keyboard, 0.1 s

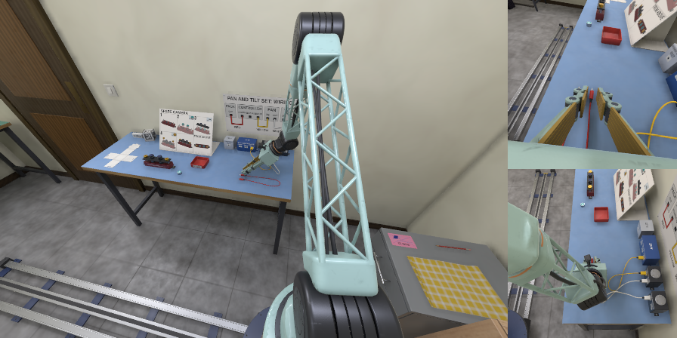R -48 737 846, -67 73 13, 19 0 98, 24. Base. Camera 789, 0 65 76, 100 0 0

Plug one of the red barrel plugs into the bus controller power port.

> a1 f3
